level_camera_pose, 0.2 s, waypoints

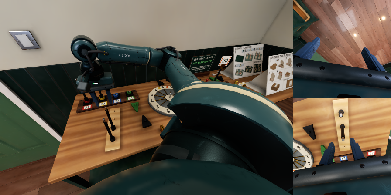R -180 284 309, -1 100 0, -95 -1 -32, 40. L -473 281 -277, -1 100 0, -50 0 -86, 110. Base. Head -53 40. Camera 501, 0 64 77, 100 0 0
R455571327499600500405499468040 L382570181499600500450500414110 B500500500 E500500

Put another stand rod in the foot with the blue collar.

R454576328500600500405500468028
